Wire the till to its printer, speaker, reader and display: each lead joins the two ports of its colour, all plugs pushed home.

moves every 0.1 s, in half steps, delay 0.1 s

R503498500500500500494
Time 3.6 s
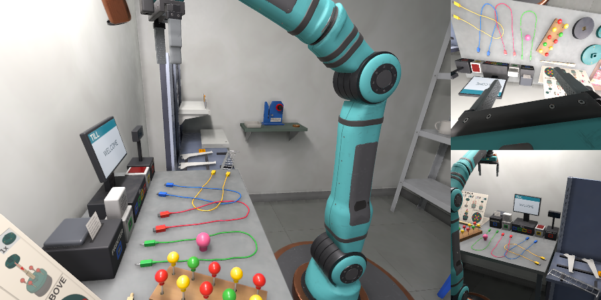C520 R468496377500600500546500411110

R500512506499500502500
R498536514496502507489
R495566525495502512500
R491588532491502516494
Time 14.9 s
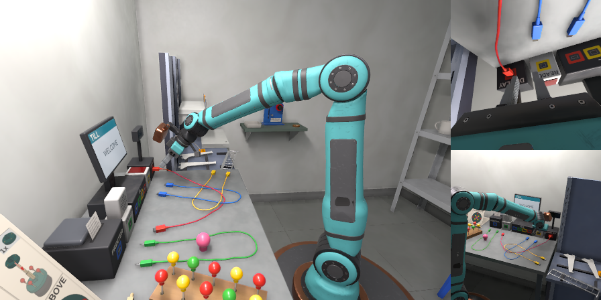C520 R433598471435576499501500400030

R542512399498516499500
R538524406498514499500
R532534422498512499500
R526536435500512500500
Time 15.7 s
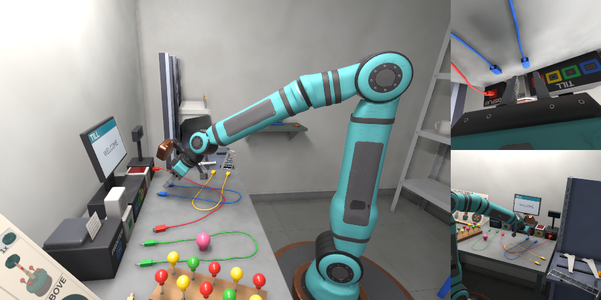C520 R443608447436576508488500401030

hold
R501496498
hold
R500498500
R493512502501502498500
R486528501
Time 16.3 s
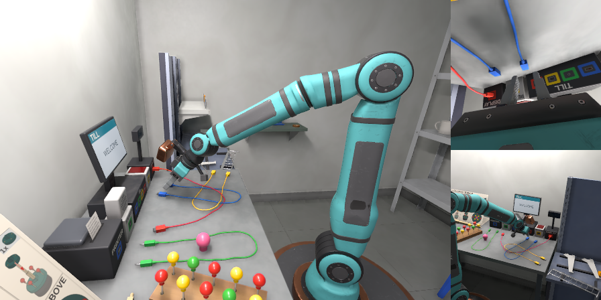C520 R442608446436577508487500401030

R480538502
R482538503
R486530504
R492522501
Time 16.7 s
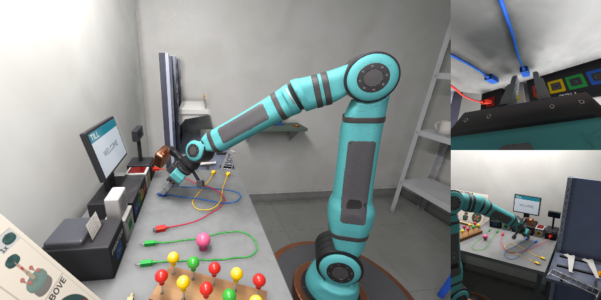C520 R439615447437577508487500401030

R496510499
hold
hold
R503498500500500500470
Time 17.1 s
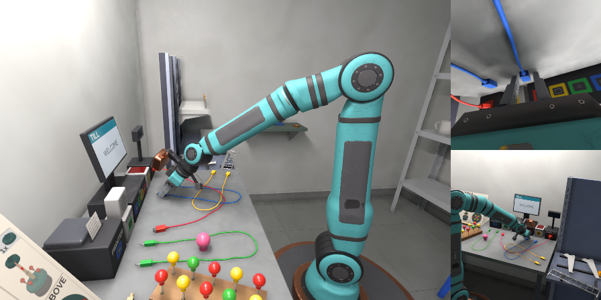C520 R438617447437577508487500401030

hold
hold
hold
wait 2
R505474488500498500500
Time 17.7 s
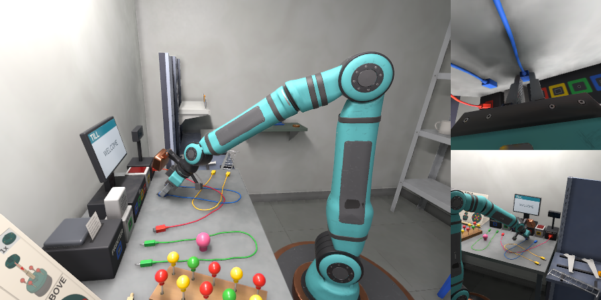C520 R438617447437577508487500401016

R506452474500494500500
R510430445500486500500
R515430421500480500500
R516444395500478500500
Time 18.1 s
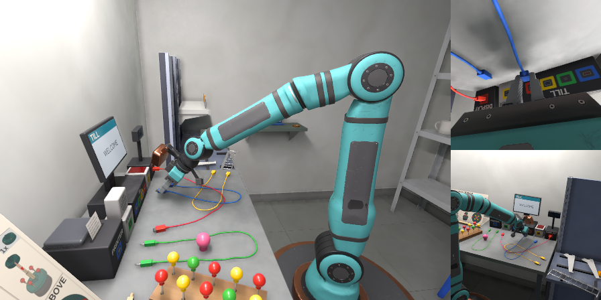C520 R439607439437577504494500400016

R519464382500476500500
R513486380499476502500
R504502390499478502500
R486518420497484500500
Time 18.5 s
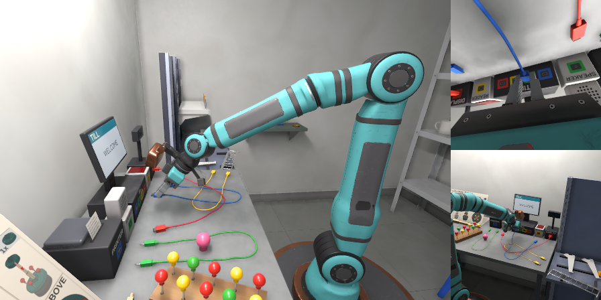C520 R441604418436577496508501400016

R469530453498488499500
R461528478
R465518491
R480506496
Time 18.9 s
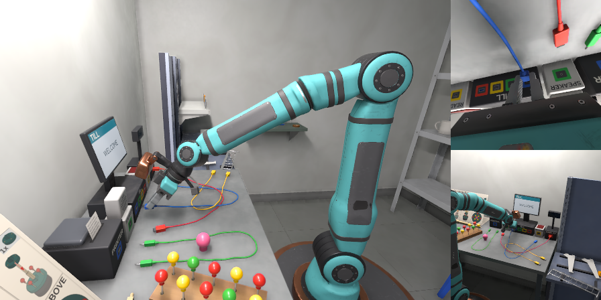C520 R435609412437577492513500401016

hold
hold
hold
R498496499
R493496496499498502500
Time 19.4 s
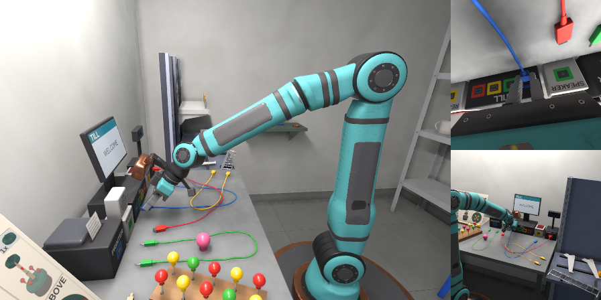C520 R434609412437577492513500401016

R490496497
R490496497
R490496497500500503500
R490496497500500506500
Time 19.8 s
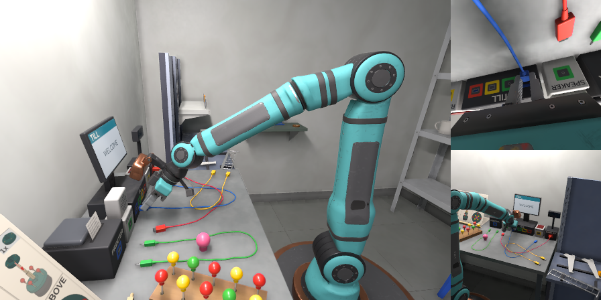C520 R432609411437577491514500401016

R487496497
R483494496499500507500
R480494496499500507500
R477494496
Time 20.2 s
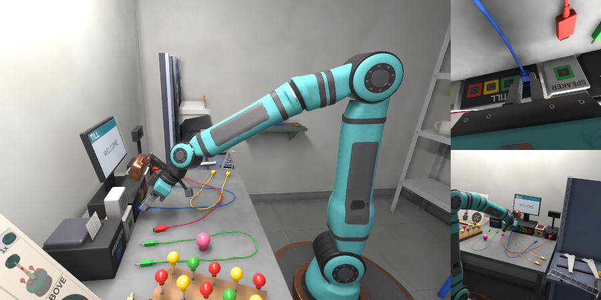C520 R431609411436577491514500401016

R473494495
R470494495
hold
hold
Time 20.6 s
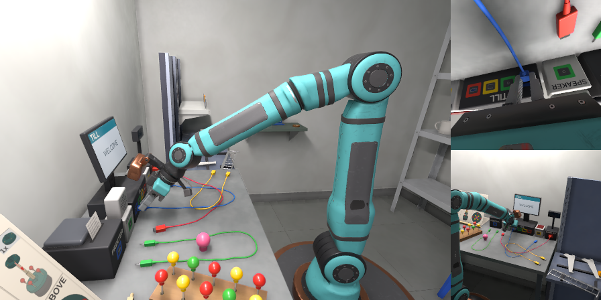C520 R430609411437577491514500401016

hold
R487496497500502506500
R495496496500502503500
R497496497
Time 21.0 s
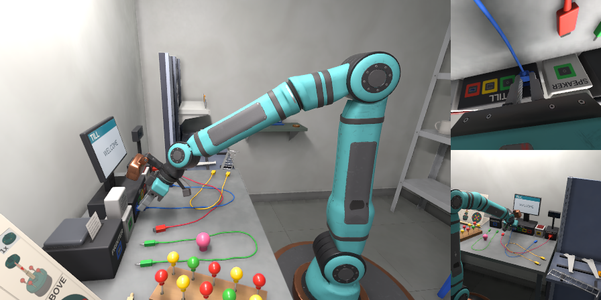C520 R430609411437577491514500401016

R497496497499500502510
hold
hold
hold
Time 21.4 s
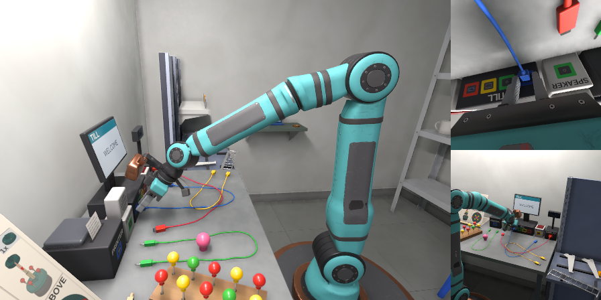C520 R429609410437577491514500401026

R507494501
R518482500
R534468497500498500500
R557458485502490501500
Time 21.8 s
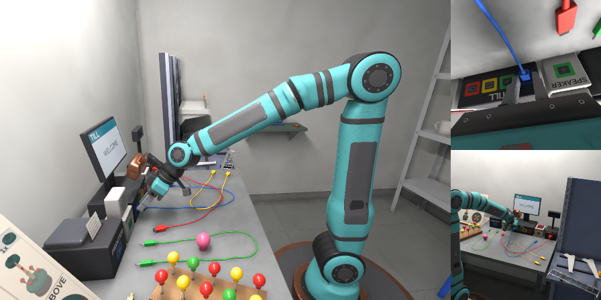C520 R432607411437577491514500401026

R573460473502482501500
R580478458501476498500
R577496453501476498508
R566516454500478497500
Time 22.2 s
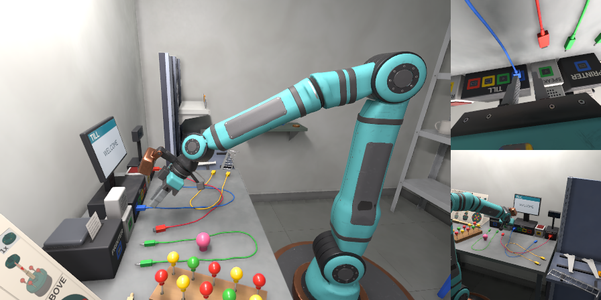C520 R445602404439577484526501404030

R555524460500482500500
R542526470498486499500
R532522478
R519512487500496500500
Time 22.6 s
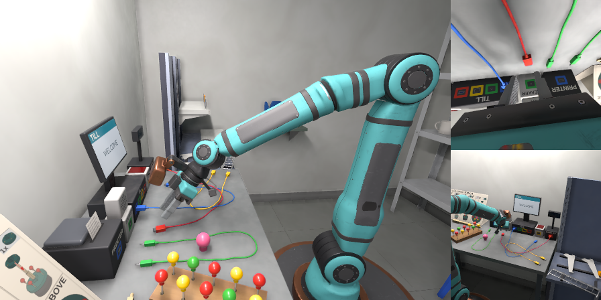C520 R453607398441577478535500406034

R510506495500498500500
hold
hold
hold
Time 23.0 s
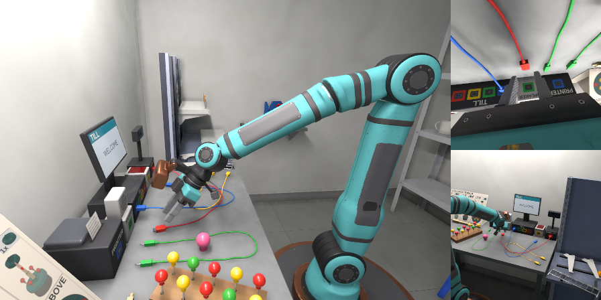C520 R454608397441577477536500407034

R495512496
R488528495
R482540493
R484538494
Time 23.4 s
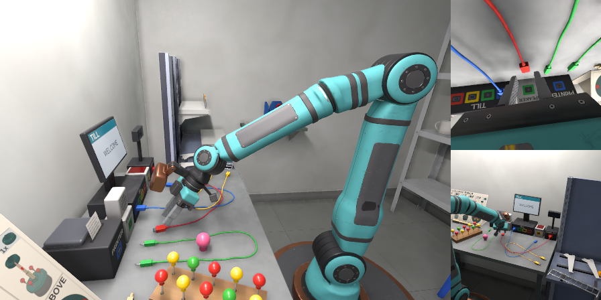C520 R452612397441577477536500407034

R488530492498500499500
R493522496
R497512497
R500504500
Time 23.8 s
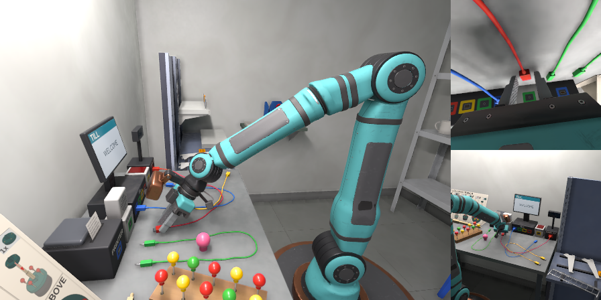C520 R450617396441578477536500407034

hold
R502496501500500500466
hold
R501498498
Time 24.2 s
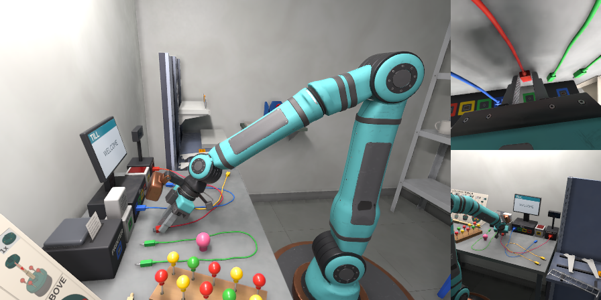C520 R450617396442578477536499407019

hold
hold
hold
R499476510502502501500
R496454523502504501500
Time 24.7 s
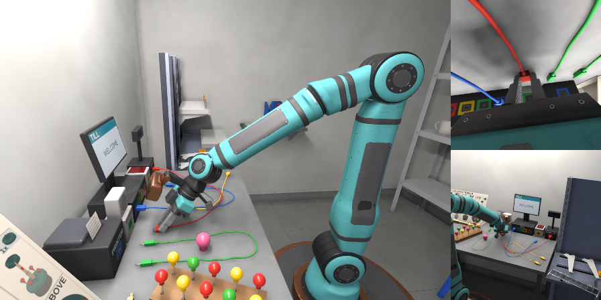C520 R450617396441578477536499407019

R491430545500506500500
R488424563500510500500
R481430587500512500500
R478444602502514501500
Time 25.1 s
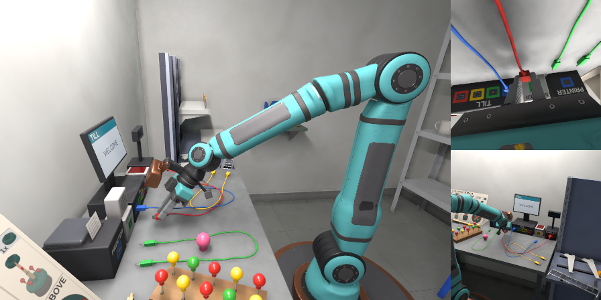C520 R448606404441578480532499405019

R472464616502514501500
R471480620502516501500
R470492622502516501500
R470500619502514501500
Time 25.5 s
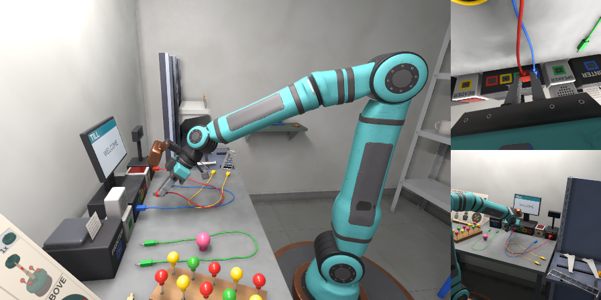C520 R443600425439578485523500403019

R466512605501514498500
R461524585501512498500
R460538550502510501500
R461542522502506501500
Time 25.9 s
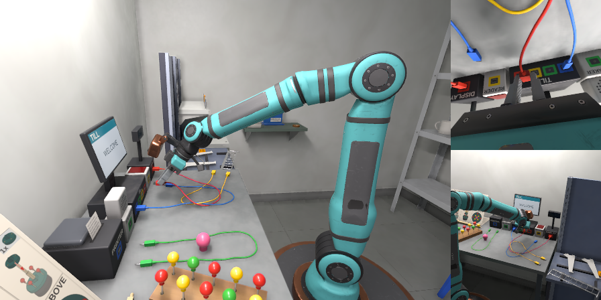C520 R436603443438578490515500401019

R466534500
R470520495
R483508496
hold
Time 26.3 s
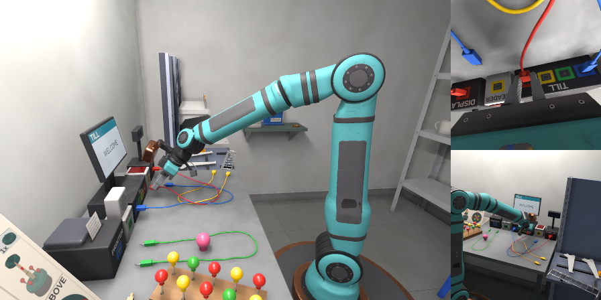C520 R430609444438578492514500401019

hold
hold
hold
R498498499
R494498498
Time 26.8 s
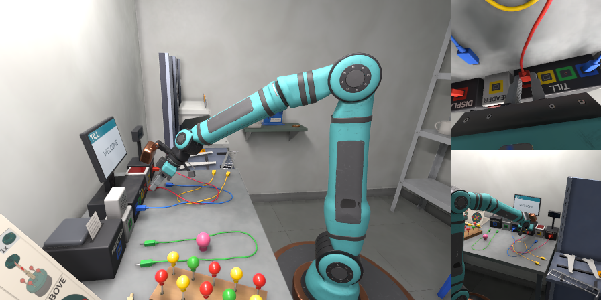C520 R429609444438578492514500401019

R490498497
R490496497
R490496497500500503500
R488496498499500504500
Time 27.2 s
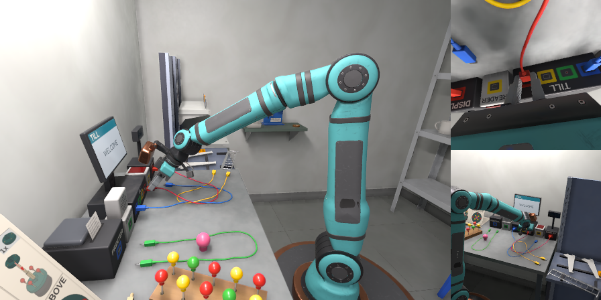C520 R428609444438578492513500401019

R484496497499500507500
R481494497499500507500
R479494497499502507500
R474494496
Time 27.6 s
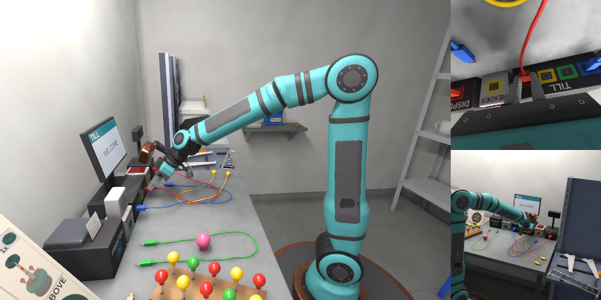C520 R427609444437578491514500401019

R473494495499500510500
R470494495499500510500
R470494495
hold
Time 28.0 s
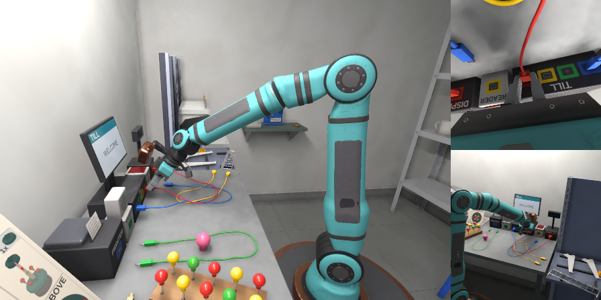C520 R426609444438578491513500401019

hold
hold
hold
R487496497500500506500
R497496497502500501500
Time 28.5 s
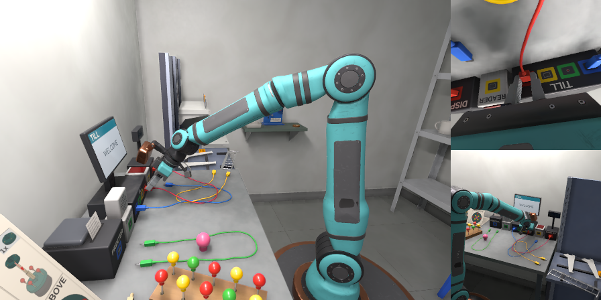C520 R426609444438578491513499401019

R498496499
R498496499502500501510
hold
hold
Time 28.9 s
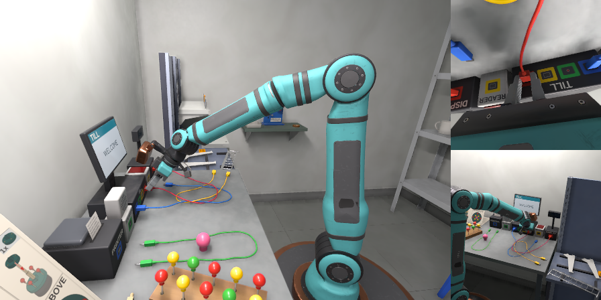C520 R425609444438578492513500401029

hold
R507492498
R521476494
R536460486499498502500
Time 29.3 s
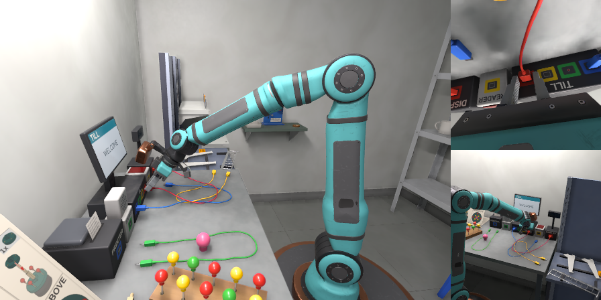C520 R425609444438578492513500401029

R549446461499494504500
R551448431499490507500
R550460401499488507500
R545472386498488509500
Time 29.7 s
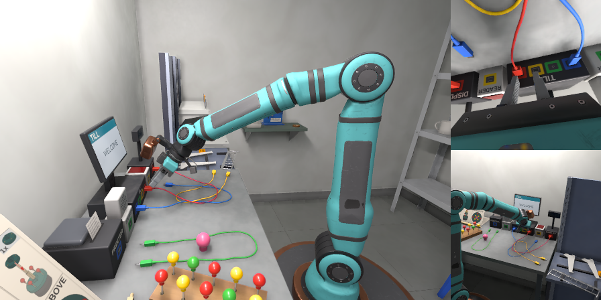C520 R433600435436576489517500401029

R541482378498488509500
R540490376498486509500
R541498375498486509500
R541506378497486510500
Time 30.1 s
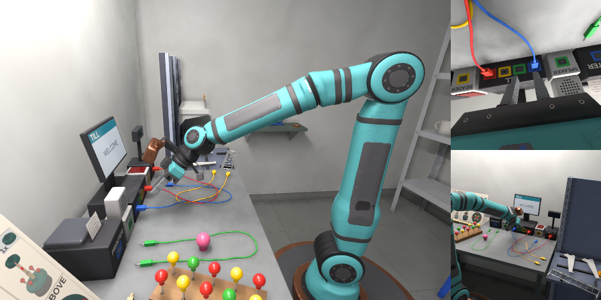C520 R441598413433572484524501403029

R540516382495486509500
R537528392496488507500
R531534405496488507500
R525536421498490506500
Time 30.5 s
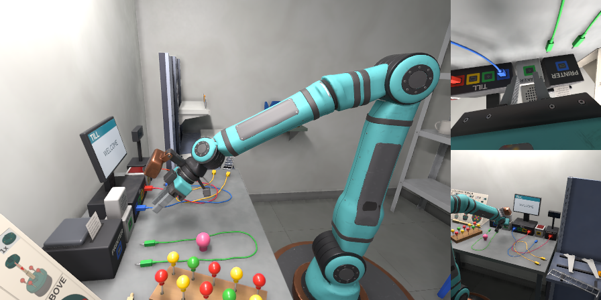C520 R447601393431568477532501405029

R519532440
R516526456
R511514475
hold
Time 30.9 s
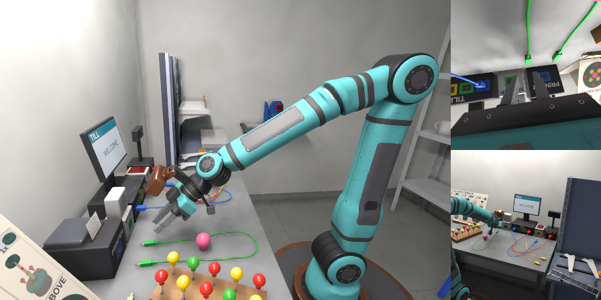C520 R451607382430567474535501406029

hold
hold
hold
R493514496
R485528493499498502500
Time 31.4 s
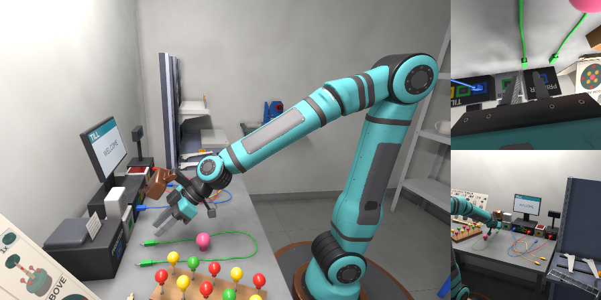C520 R451608381430567474535501406029

R481540492
R482536493
R485530495
R490522497
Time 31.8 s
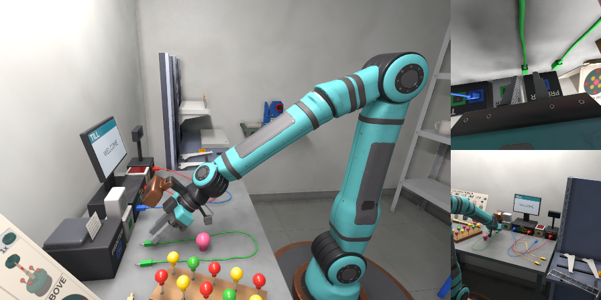C520 R447614380430566473536500407029

R496512499
hold
hold
R500496500500500500471
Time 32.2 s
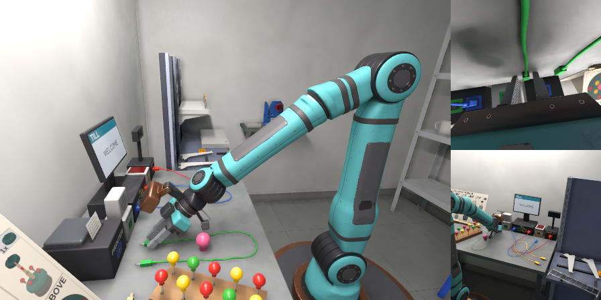C520 R446617380430566473536500407029

R500498500
hold
R503498500
hold
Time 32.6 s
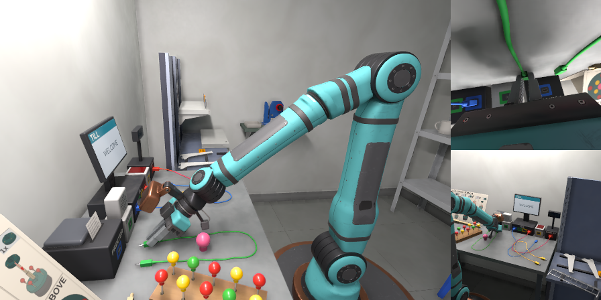C520 R446617380430566473536500407011

hold
R499482510500506500500
R494468519500512500500
R492462528500518500500
R493470530500522500500
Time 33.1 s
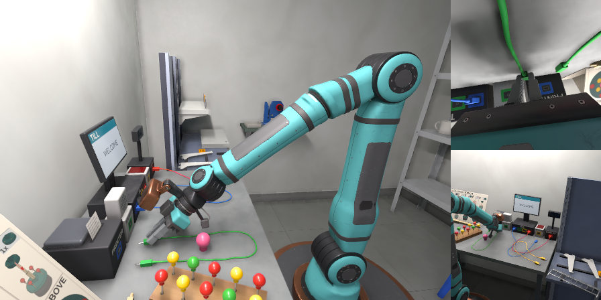C520 R445614382429566476532500405011

R493474530500524500500
R488478532500522500500
R482482537499520502500
R476490535500514500500
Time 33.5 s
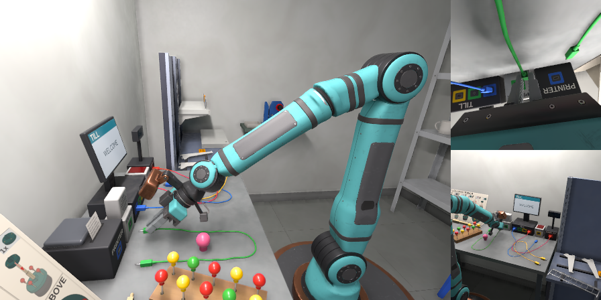C520 R443609387427567486519500402011

R474494525500508500500
R478498513
R488498505
hold
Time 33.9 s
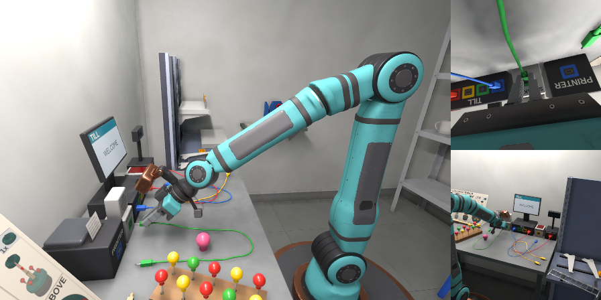C520 R439609391426567490514500401011

hold
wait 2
R497496500499502502500
R493496499496502502500
R490496499
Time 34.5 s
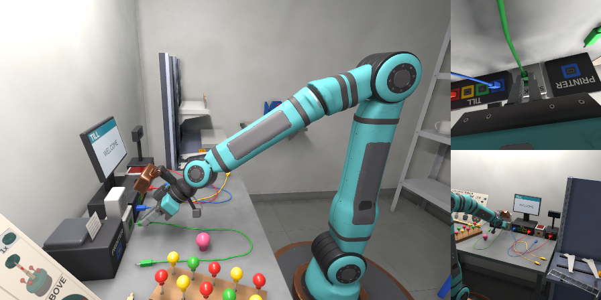C520 R438609391426566490513499401011

R488496498
R488496498500500503500
R488496498499500504500
R488496498
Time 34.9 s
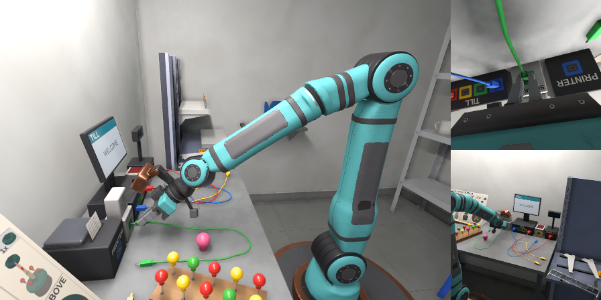C520 R436609391425566489513498401011

R487494497500500506500
R484494497500500506500
R483494496
R480492496499500504500
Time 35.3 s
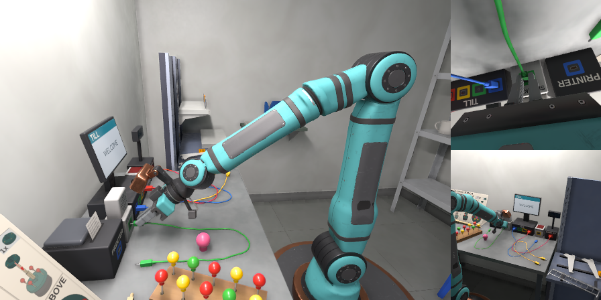C520 R435609391425565489513498401011

R480492496
R475492495
R474492494
R474492494
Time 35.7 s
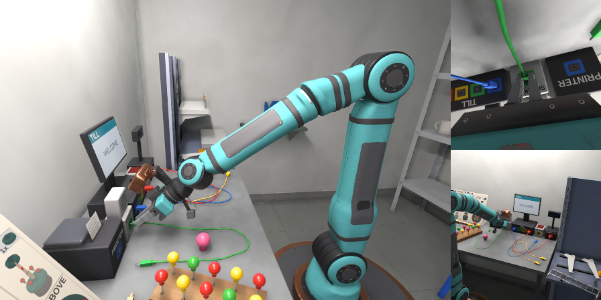C520 R434609391425565488514497401011

hold
hold
hold
hold
